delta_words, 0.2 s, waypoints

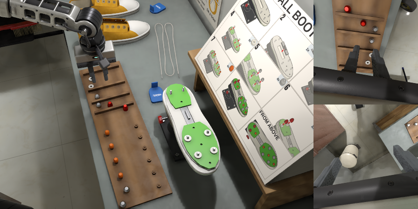R -146 517 91, 0 100 0, 9 0 100, 110. L -175 761 698, 0 100 0, -97 0 -24, 27. Base. Camera 873, 0 79 61, 100 0 0

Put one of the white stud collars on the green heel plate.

R right 0 L left 29 down 25 away 30 ccw 3 B500500500
